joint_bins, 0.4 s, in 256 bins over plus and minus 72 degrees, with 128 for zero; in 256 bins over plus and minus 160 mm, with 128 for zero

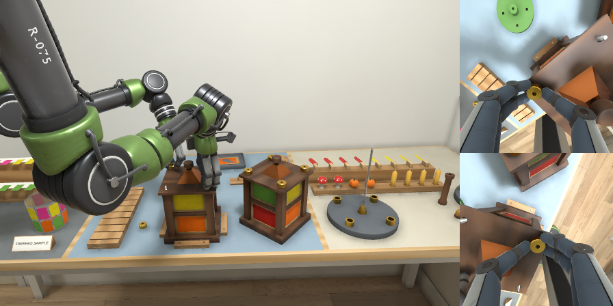R joints -12 3 95 30 -76 125, 499 -88 192, -3 -5 -100, -42 -90 6, 15, tips 0 -17 144, 12 15 146, -12 16 146. L joints -12 10 86 37 -92 97, 512 71 191, 1 6 -100, -13 -99 -6, 15, tips 0 15 144, 12 -17 146, -12 -16 146. Torso joints 844. Base. Camera -34 -633 624, 69 60 -42, 64 -77 -4

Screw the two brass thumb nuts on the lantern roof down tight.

123 126 130 104 139 170 0 128 128 128 128 128 128 128 128 128 126 133 121 122 109 99 0 128 128 128 128 128 128 128 128 128 128 128 128 128
